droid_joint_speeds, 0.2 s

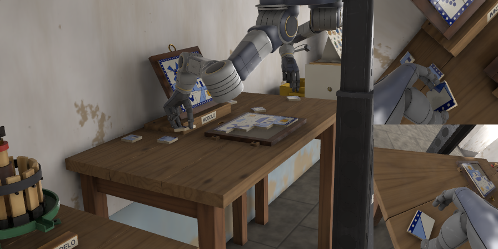R joints 73 83 -111 50 117 -102 -151, 335 -511 60, 0 1 -100, -59 81 1, 69, tips 15 5 125, 24 89 126, 6 89 125, -10 40 66, -21 39 59. L joints 80 65 -100 113 52 -69 27, 407 272 68, -23 5 -97, -96 17 23, 49, tips 15 -13 124, 24 -77 125, 7 -77 125, -10 -43 55, -22 -42 51. Torso joints 636. Base. Camera -541 1540 522, 57 -77 -27, -81 -58 -5

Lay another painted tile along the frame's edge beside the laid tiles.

[0.00, 0.00, 0.00, 0.00, 0.00, 0.00, 0.00, 0.28, 0.000, 0.000, 0.000, 0.000, 0.000, 0.000, 0.000, 0.000, 0.000, 0.000, 0.000, 0.000, 0.000, 0.000, 0.000, 0.04, 0.12, -0.29, 0.34, 0.46, 0.30, -1.21, 0.64, 0.000, 0.000, 0.000, 0.000, 0.000, 0.000, 0.000, 0.000, 0.000, 0.000, 0.000, 0.000, 0.000, 0.000, 0.000, -0.001, 0.000, 0.000, 0.00]
